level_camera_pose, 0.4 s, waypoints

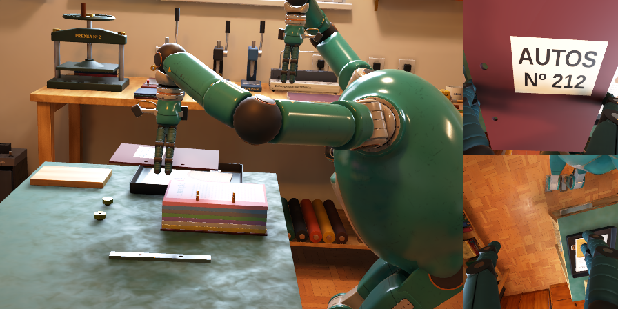R 188 257 1961, 0 100 0, -21 0 -98, 126, tips 0 -75 146, 12 74 147, -12 74 147. L -129 406 1471, -2 100 0, 0 0 100, 126, tips 0 95 131, 12 -94 134, -12 -95 134. Base. Camera 538, 1 25 97, 100 -5 0
R547564740500600500479500402126t500500500i500500500m500500500 L468601618498600500500500600126t500500500i500500500m500500500 B500500500

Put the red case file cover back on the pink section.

L491603616498600501501499600126t500489507i500510506m500508505
